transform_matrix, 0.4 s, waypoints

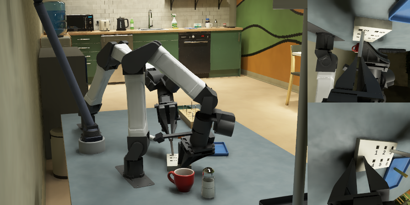R 213 -337 26, 2 41 -91, 2 91 41, 22. L 225 -231 85, -26 -79 -55, 92 -38 11, 7. Camera -363 -1510 526, 37 90 -22, 92 -38 -2
right matrix: -1.000 0.018 0.023 0.213 0.026 0.911 0.412 -0.337 -0.013 0.412 -0.911 0.026; gripper: 0.022
left matrix: 0.299 0.917 -0.264 0.225 0.477 -0.383 -0.791 -0.231 -0.827 0.110 -0.552 0.085; gripper: 0.007

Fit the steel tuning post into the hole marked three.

right gripper: 0.021
left matrix: 0.269 0.924 -0.273 0.223 0.531 -0.378 -0.758 -0.225 -0.803 0.059 -0.592 0.081; gripper: 0.000
